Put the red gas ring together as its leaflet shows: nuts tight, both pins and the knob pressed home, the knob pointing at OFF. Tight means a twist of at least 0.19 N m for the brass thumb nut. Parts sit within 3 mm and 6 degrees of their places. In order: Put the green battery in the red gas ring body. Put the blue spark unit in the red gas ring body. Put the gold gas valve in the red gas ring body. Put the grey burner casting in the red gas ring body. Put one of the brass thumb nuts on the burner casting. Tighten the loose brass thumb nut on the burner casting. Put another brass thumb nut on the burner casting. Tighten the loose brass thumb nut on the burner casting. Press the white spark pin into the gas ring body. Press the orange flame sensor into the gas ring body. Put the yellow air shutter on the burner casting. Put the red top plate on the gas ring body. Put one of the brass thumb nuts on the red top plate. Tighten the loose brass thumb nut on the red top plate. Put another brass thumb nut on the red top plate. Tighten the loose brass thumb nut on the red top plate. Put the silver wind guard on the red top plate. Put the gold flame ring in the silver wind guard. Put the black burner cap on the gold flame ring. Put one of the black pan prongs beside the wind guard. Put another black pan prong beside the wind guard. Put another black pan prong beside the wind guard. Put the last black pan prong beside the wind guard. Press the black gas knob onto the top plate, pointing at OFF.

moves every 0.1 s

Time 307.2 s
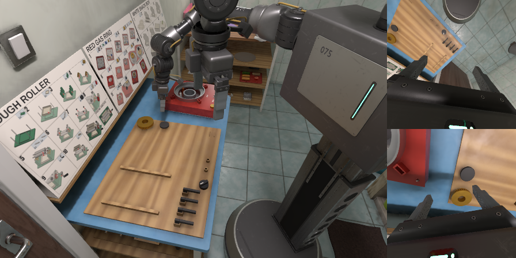C543 R458669470486599497522500403096e515569502 L510577352500600500534500406110e563494313

R456504477499500505500
R463508481500500504500
R470511485500500503500
R477514488499500503500
R485520492
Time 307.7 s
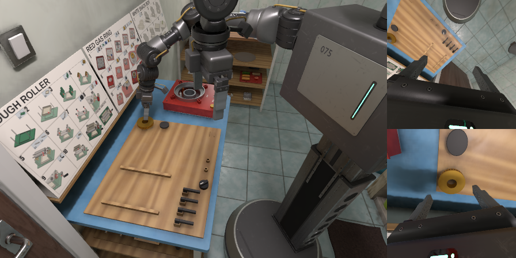C543 R441675461481598495522500403096e503574487 L509577352500600500534500406110e563494313

R492524496
R497520498
R499513500
R500506500
R501502500
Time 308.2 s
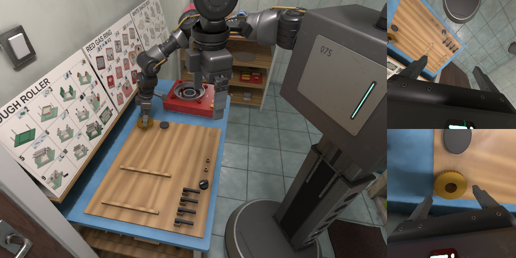C543 R439683461480598495522500403096e501580483 L510577352500600500534500406110e563494313

hold
hold
hold
R501505500
R501511500
R501515500e498506494
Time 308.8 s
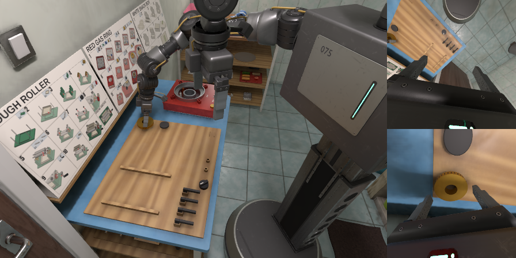C543 R440685461480598495522500403096e501581482 L510577352500600500534500406110e563494313

R501514500
R500510500
R501507499
R500503499
R500501500
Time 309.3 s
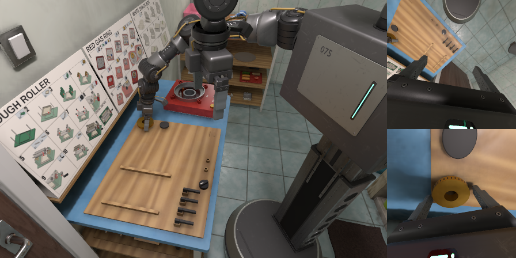C543 R440690461480598495522500403096e501584480 L510577352500600500534500406110e563494313

hold
R501500500500500500460
R501500500500500500460
R500500500500500500460
R500500500500500500490
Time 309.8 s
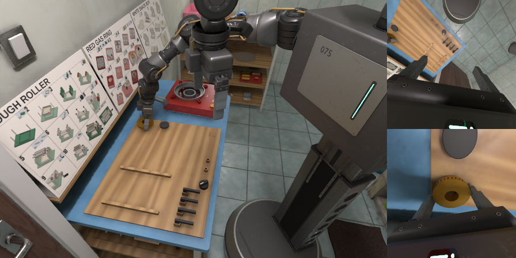C543 R440690461480598495522500403083e501584480 L510577352500600500534500406110e563494313

R500500500500500500490
R500500500500500500490
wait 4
R500492500
R500484500
R500473500
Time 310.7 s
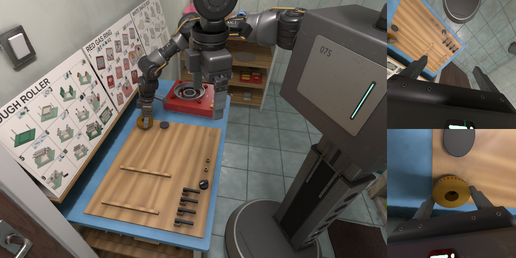C543 R440686461480598495522500403083e501582481 L509577353500600500534500406110e563494313

R501465500
R501463500
R503466501
R507471506
R512476512e512483519
